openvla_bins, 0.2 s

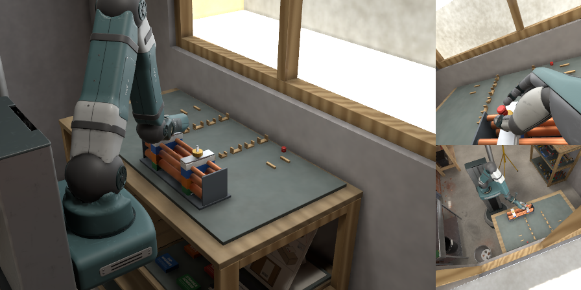R -153 -63 1571, -41 5 91, 90 -15 41, 12, tips 15 28 124, 15 66 125, 6 44 71. Base. Camera 853, -1 -88 -47

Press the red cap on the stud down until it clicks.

127 121 125 123 128 120 32 128 128 128 128 128 128 128 128 129 128 128 128
